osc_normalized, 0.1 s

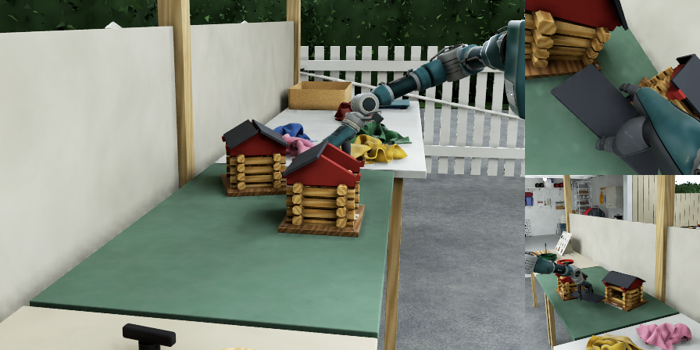R 546 -281 70, 0 0 -100, 81 59 0, 94, tips 19 21 127, 25 133 108, -3 126 121, -10 40 66, -21 39 60. Base. Camera 354 1669 524, 20 -95 -23, -98 -21 -1

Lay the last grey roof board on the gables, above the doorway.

[0.004, 0.003, 0.143, 0.012, -0.040, -0.042, -0.65, 0.000, 0.000, 0.000, 0.000, 0.000, 0.000, 0.000, 0.000, 0.000, 0.000, 0.000, 0.000, 0.000, 0.000, 0.000, 0.000, 0.000, 0.000]
